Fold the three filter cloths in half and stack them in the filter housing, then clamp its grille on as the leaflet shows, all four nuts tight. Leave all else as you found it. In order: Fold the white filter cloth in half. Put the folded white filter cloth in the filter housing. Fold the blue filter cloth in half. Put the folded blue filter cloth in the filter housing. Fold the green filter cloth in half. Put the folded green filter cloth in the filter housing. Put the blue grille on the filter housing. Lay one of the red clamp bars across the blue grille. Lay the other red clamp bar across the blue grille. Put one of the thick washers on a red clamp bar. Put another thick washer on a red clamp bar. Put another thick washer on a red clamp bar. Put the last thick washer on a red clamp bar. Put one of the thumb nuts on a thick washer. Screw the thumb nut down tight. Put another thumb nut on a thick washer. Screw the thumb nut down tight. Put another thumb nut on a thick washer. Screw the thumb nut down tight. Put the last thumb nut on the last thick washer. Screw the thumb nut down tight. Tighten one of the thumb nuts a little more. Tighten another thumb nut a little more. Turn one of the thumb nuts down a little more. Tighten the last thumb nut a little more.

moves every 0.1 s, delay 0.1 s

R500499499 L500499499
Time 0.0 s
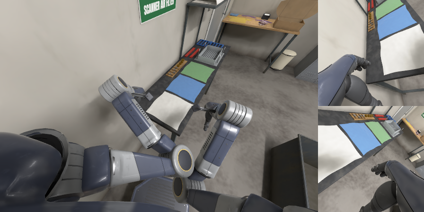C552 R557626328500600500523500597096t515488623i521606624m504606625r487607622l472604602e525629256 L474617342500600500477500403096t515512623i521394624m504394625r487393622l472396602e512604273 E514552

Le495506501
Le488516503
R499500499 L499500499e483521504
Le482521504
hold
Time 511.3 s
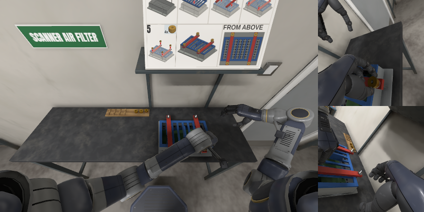C549 R592631338469593521424462552064t515507624i521586626m504587625r488587622l472589609e589627263 L558651308500600500418500442004t503466624i527439625m507456569r490459563l478459557e471632266 E500549

Lt496502500i505498500
Lt499504500i501496500
Lt505507500i494493500
Lt513508500i487492500
Lt516507500i484494500
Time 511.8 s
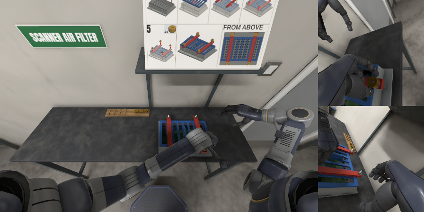C549 R592631338469593521424462552064t515507624i521586626m504587625r488587622l472589609e589627263 L558651308500600500418500442011t502471625i528434625m507456569r490459563l478459557e471632266 E500549

Lt512502499i489499499
Lt506496499i496505499
Lt502489498i500511498
Lt501488498i502513498
Lt498490498
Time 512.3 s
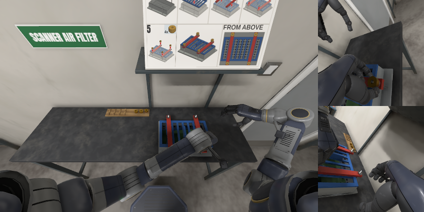C549 R592631338469593521424462552064t515507624i521586626m504587625r488587622l472589609e589627263 L558651308500600500418500442011t516471624i515434625m507456569r490459563l478459557e471632266 E500549

Lt497490498i502510498
Lt496490498i503510497
Lt496489498i505511497
Lt495488498i505511497
Lt495486498i505512497
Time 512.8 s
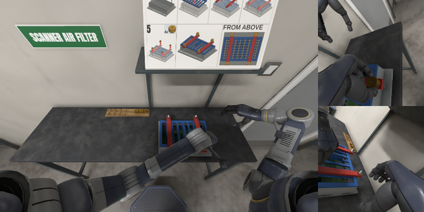C549 R592631338469593521424462552064t515507624i521586626m504587625r488587622l472589609e589627263 L558651308500600500418500442010t510470625i520435625m507456569r490459563l478459557e471632266 E500549

Lt497486498i504513497
Lt498486498i502513497
Lt501487498i500513497
Lt496499500i503501500
Lt495502500i504498500
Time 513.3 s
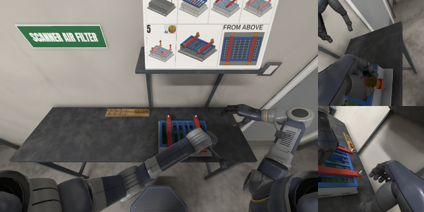C549 R592631338469593521424462552064t515507624i521586626m504587625r488587622l472589609e589627263 L558651308500600500418500442002t502465624i529440625m507456569r490459563l478459557e471632266 E500549

Lt497503500i503497500
Lt502506500i498494500
Lt510508500i490492500
Lt516508500i485493500
Lt515504500i487497500
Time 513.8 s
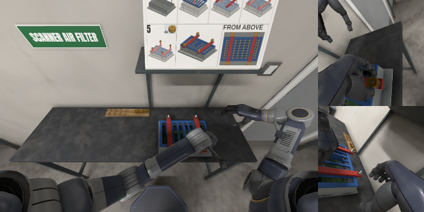C549 R592631338469593521424462552064t515507624i521586626m504587625r488587622l472589609e589627263 L558651308500600500418500442014t505472625i525432625m507456569r490459563l478459557e471632266 E500549

Lt509498499i493503499
Lt503491498i498509498
Lt501488498i501512498
Lt498489498i502511498
hold
Lt497490498
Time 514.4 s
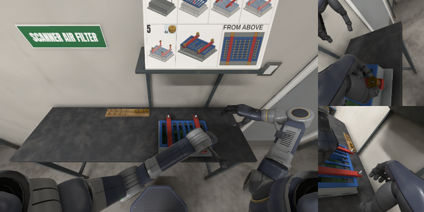C549 R592631338469593521424462552064t515507624i521586626m504587625r488587622l472589609e589627263 L558651308500600500418500442011t516471624i515434625m507456569r490459563l478459557e471632266 E500549

Li503510497
Lt496489497
Li504511497
Lt497488497i504511497
Lt497488497
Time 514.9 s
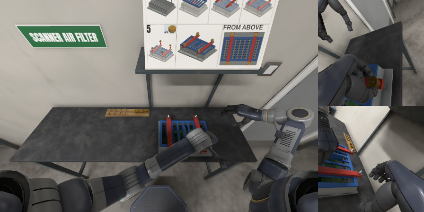C549 R592631338469593521424462552064t515507624i521586626m504587625r488587622l472589609e589627263 L558651308500600500418500442010t511471624i519435625m507456569r490459563l478459557e471632266 E500549

Lt498488498i501511497
Lt498500500i502501500
Lt498503500i503498500
Lt498504500i503496500
Lt500504500i500496500
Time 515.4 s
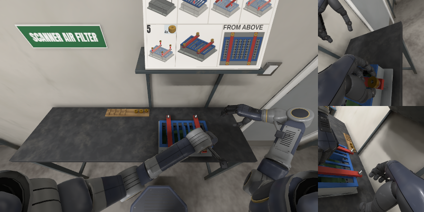C549 R592631338469593521424462552064t515507624i521586626m504587625r488587622l472589609e589627263 L558651308500600500418500442012t506472624i525434625m507456569r490459563l478459557e471632266 E500549

Lt505504500i495496500
Lt509503500i491497500
Lt510502500i491498500
Lt506498500i494502500
Lt503493499i499507499
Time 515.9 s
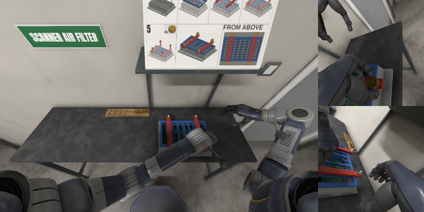C549 R592631338469593521424462552064t515507624i521586626m504587625r488587622l472589609e589627263 L558651308500600500418500442018t516475624i515429625m507456569r490459563l478459557e471632266 E500549

Lt501488498i501512498
Lt501488498i502512498
Lt498490498
hold
Lt497490498
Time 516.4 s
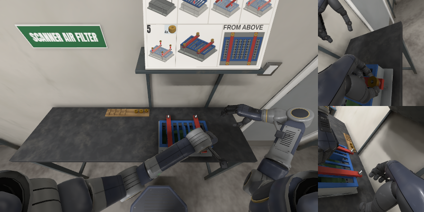C549 R592631338469593521424462552064t515507624i521586626m504587625r488587622l472589609e589627263 L558651308500600500418500442011t516471624i515434625m507456569r490459563l478459557e471632266 E500549

hold
Li502510497
hold
Lt498490497
Li502510497
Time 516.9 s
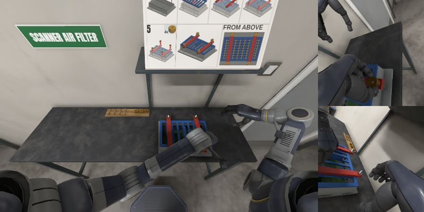C549 R592631338469593521424462552064t515507624i521586626m504587625r488587622l472589609e589627263 L558651308500600500418500442011t514471625i516435625m507456569r490459563l478459557e471632266 E500549

hold
Lt500502500i500498500
Lt500505500i500495500
Lt501505500i500495500
Lt502503500i499497500
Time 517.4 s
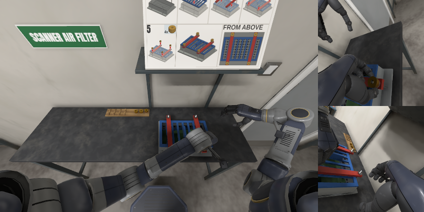C549 R592631338469593521424462552064t515507624i521586626m504587625r488587622l472589609e589627263 L558651308500600500418500442017t513475624i517431625m507456569r490459563l478459557e471632266 E500549

Lt503501500i498499500
Lt503500500i497500500
Lt502499500i498501500
Lt501495500i500505500
Lt500490499i501510499
Lt501487498i502513498
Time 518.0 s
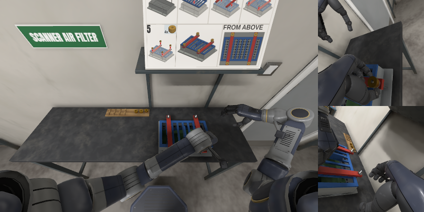C549 R592631338469593521424462552064t515507624i521586626m504587625r488587622l472589609e589627263 L558651308500600500418500442016t516474624i515431625m507456569r490459563l478459557e471632266 E500549

Lt498490498
hold
hold
hold
hold
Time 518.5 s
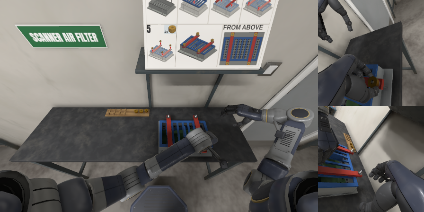C549 R592631338469593521424462552064t515507624i521586626m504587625r488587622l472589609e589627263 L558651308500600500418500442011t515471625i515435625m507456569r490459563l478459557e471632266 E500549

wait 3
Lt498490497
Lt501492498i501508498
Lt500498499i500502499
Lt501504500i500496500
Lt500505500i500495500
hold
hold
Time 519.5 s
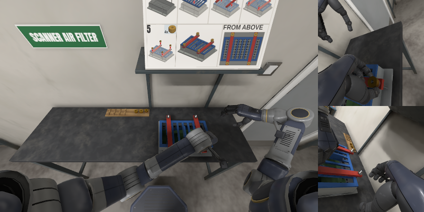C549 R592631338469593521424462552064t515507624i521586626m504587625r488587622l472589609e589627263 L558651308500600500418500442017t516475624i515430625m507456569r490459563l478459557e471632266 E500549

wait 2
Lm500500501
Li500501500m500500502r500500502l500500501
hold
Lt500495500i500504500m500501504r500501503l501502503
Li500504500
Lt500495500i500504500r500500501
Lt499496500i500504500
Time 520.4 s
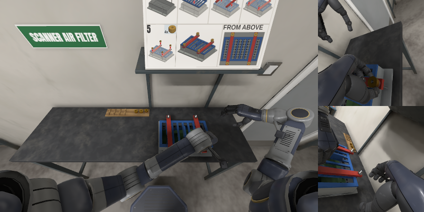C549 R592631338469593521424462552064t515507624i521586626m504587625r488587622l472589609e589627263 L558651308500600500418500442012t515472625i515433626m507457574r490460566l479461560e471632266 E500549

Lt499500500i499500500
Lt500496499i500504499r500500499l500500499
Lt501491498i501508498m500500497r500500497l500500497
Ll501500497
Lt500491498i501508498m500500497r500500497
Li501508498m500500497r500500497l501499497
Lm500500497r500500497
Lt501491498m500500497r500500497l500500498
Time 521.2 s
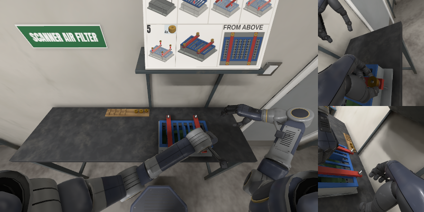C549 R592631338469593521424462552064t515507624i521586626m504587625r488587622l472589609e589627263 L558651308500600500418500442010t515471625i515434625m507457569r490460562l479461555e471632266 E500549

Lm500500497r500500497l500500498
hold
Lm500500497r500499498l500499498
hold
hold
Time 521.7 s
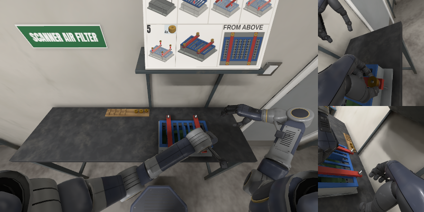C549 R592631338469593521424462552064t515507624i521586626m504587625r488587622l472589609e589627263 L558651308500600500418500442010t515471625i515434625m507456565r491460558l479460552e471632266 E500549

Lm500499498r499499499l500499499
hold
hold
Lr500499499
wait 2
Lt500492498m500500501r500500501l500500501
Lt500502500i500498500m500500502r500501502
Lt500505500i500495500m500500503r500501502l500501502
Lr500501502l501501502
Lm500500502r500500502
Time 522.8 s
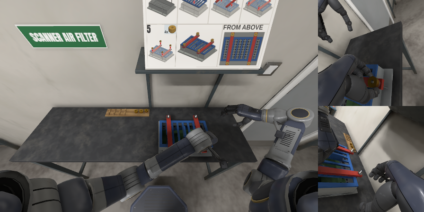C549 R592631338469593521424462552064t515507624i521586626m504587625r488587622l472589609e589627263 L558651308500600500418500442017t515475625i515430625m507456565r490459559l478460553e471632266 E500549

Lm500500502r500500502l501500502
Lr500500502
Lt500497500i500503500m500500502
Lt501491499i501508499l500500501
Lt501487498i501513498r500500501
Lt498488498i502512498
hold
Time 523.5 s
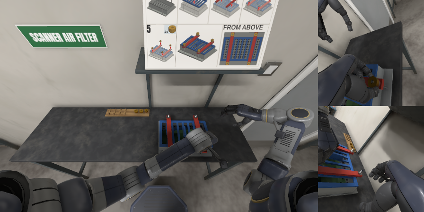C549 R592631338469593521424462552064t515507624i521586626m504587625r488587622l472589609e589627263 L558651308500600500418500442011t516471624i515434625m507456568r490459562l479460556e471632266 E500549

Lt497489497i503511497m500500501
Lt497489497i504511497
Lt496488498i505511497
Lt496487498i504512497l500500501
Lt497486498i504512497r500500501
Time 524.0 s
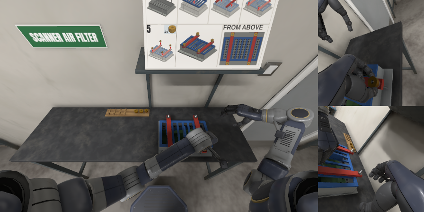C549 R592631338469593521424462552064t515507624i521586626m504587625r488587622l472589609e589627263 L558651308500600500418500442009t510470625i521436625m507456569r490459562l479460556e471632266 E500549

Lt498486498i502513497
Lt500486498i501513497
Lt496497500i502503500
Lt496500500i503500500
Lt496502500i504498500
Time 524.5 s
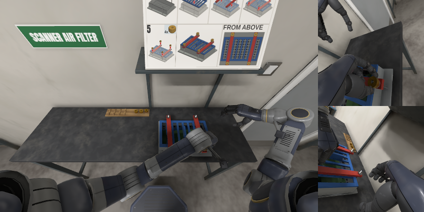C549 R592631338469593521424462552064t515507624i521586626m504587625r488587622l472589609e589627263 L558651308500600500418500442003t501466625i529439626m507456569r490459563l478460557e471632266 E500549

Lt499503500i501496500
Lt505506500i496494500
Lt512508500i489493500
Lt515507499i486494499
Lt511502499i489498499
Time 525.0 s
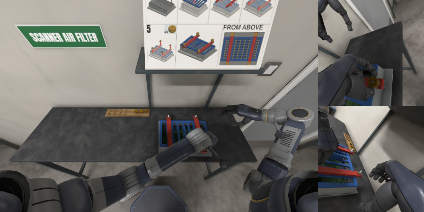C549 R592631338469593521424462552064t515507624i521586626m504587625r488587622l472589609e589627263 L558651308500600500418500442012t505471625i526433626m507456569r490459563l478460557e471632266 E500549

Lt506495499i495505499
Lt502489499i499511499
Lt501488498i501512498
Lt498489498i502511498
L499500499i503511497
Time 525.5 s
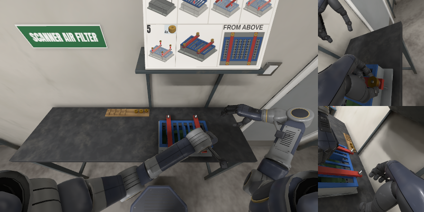C549 R592631338469593521424462552064t515507624i521586626m504587625r488587622l472589609e589627263 L558651308500600500418500442011t515471625i515434625m507456569r490459563l478460557e471632266 E500549

Lt497489497i504511497
Lt496488497i504511497
Lt496487498i504512497
Lt496486498i504512497
Lt497486498i503513497
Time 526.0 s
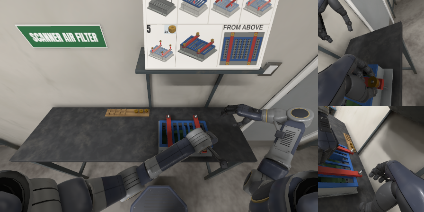C549 R592631338469593521424462552064t515507624i521586626m504587625r488587622l472589609e589627263 L558651308500600500418500442009t508470625i522436625m507456569r490459563l478460557e471632266 E500549

Lt500486498i502513497
Lt502486498i500513497
Lt497499500i503501500
Lt495501500i504498500
Lt497503500i503497500
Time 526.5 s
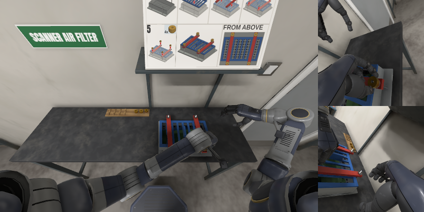C549 R592631338469593521424462552064t515507624i521586626m504587625r488587622l472589609e589627263 L558651308500600500418500442002t501465625i529440625m507456569r490459563l478460557e471632266 E500549

Lt502505500i498495500
Lt509508500i491493500
Lt514508500i486493500
Lt513504499i488497499
Lt508498499i493502499
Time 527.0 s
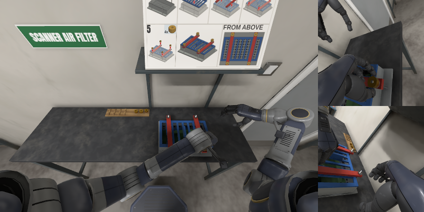C549 R592631338469593521424462552064t515507624i521586626m504587625r488587622l472589609e589627263 L558651308500600500418500442016t510474625i520431626m507456569r490459563l478460557e471632266 E500549

Lt504491499i498509499
Lt501488498i500512498
Lt498489498i501511498
Li502511498
Lt497489498i503511498
